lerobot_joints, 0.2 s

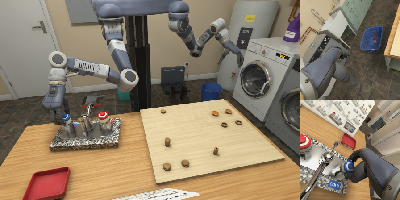R joints 8 51 71 103 -18 -97 -61, 373 -528 110, 0 0 -100, 90 -44 0, 34, tips 15 22 124, 24 72 125, 6 71 125, -9 40 60, -21 40 54. L joints 99 48 -67 128 37 -101 35, 348 423 169, 0 0 -100, -80 -60 0, 96, tips 15 12 123, 21 -106 124, 4 -106 125, -13 -107 122, -28 -104 102. Torso joints 562. Base. Camera 1005 -417 539, -76 34 -55, 42 91 -2
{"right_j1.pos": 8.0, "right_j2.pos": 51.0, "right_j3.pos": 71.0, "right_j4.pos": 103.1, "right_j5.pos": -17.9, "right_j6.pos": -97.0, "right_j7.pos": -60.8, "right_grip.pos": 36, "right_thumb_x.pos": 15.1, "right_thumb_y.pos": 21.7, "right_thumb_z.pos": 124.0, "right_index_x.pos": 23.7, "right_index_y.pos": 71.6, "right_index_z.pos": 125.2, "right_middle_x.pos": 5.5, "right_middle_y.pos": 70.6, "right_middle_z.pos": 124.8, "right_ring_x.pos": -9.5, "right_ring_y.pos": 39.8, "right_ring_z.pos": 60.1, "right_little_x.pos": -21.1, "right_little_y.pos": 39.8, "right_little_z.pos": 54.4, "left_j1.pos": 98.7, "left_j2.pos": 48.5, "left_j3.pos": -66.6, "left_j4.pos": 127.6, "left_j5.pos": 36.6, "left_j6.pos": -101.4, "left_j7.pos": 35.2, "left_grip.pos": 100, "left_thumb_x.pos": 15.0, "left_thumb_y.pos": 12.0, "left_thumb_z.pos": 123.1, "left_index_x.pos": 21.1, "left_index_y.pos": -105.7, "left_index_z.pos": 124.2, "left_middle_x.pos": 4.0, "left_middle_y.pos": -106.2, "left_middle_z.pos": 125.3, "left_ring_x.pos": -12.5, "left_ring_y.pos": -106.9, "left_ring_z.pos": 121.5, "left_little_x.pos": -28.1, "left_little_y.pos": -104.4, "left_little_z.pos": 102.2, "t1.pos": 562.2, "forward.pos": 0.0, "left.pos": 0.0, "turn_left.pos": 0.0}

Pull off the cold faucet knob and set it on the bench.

{"right_j1.pos": 8.0, "right_j2.pos": 51.1, "right_j3.pos": 70.9, "right_j4.pos": 103.3, "right_j5.pos": -17.9, "right_j6.pos": -97.1, "right_j7.pos": -60.9, "right_grip.pos": 21, "right_thumb_x.pos": 19.2, "right_thumb_y.pos": 56.7, "right_thumb_z.pos": 111.6, "right_index_x.pos": 21.7, "right_index_y.pos": 52.8, "right_index_z.pos": 119.5, "right_middle_x.pos": 5.5, "right_middle_y.pos": 52.6, "right_middle_z.pos": 118.8, "right_ring_x.pos": -9.5, "right_ring_y.pos": 40.8, "right_ring_z.pos": 57.6, "right_little_x.pos": -21.2, "right_little_y.pos": 40.9, "right_little_z.pos": 52.0, "left_j1.pos": 98.7, "left_j2.pos": 48.5, "left_j3.pos": -66.6, "left_j4.pos": 127.6, "left_j5.pos": 36.6, "left_j6.pos": -101.4, "left_j7.pos": 35.2, "left_grip.pos": 100, "left_thumb_x.pos": 15.0, "left_thumb_y.pos": 12.0, "left_thumb_z.pos": 123.1, "left_index_x.pos": 21.1, "left_index_y.pos": -105.7, "left_index_z.pos": 124.2, "left_middle_x.pos": 4.0, "left_middle_y.pos": -106.2, "left_middle_z.pos": 125.3, "left_ring_x.pos": -12.5, "left_ring_y.pos": -106.9, "left_ring_z.pos": 121.5, "left_little_x.pos": -28.1, "left_little_y.pos": -104.4, "left_little_z.pos": 102.2, "t1.pos": 562.2, "forward.pos": -0.2, "left.pos": 0.0, "turn_left.pos": 0.0}
